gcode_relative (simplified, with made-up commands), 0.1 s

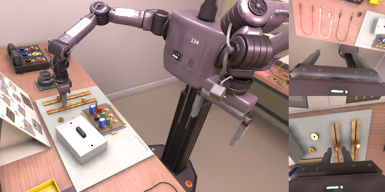R 533 -374 70, 0 0 -100, -12 -99 0, 35. L 433 341 429, 0 0 -100, 0 -100 0, 110. Base. Camera 870 486 789, -59 -55 -59, -74 65 14

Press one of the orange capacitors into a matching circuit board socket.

T1 G91 G1 X0.0 Y0.6 Z-2.9
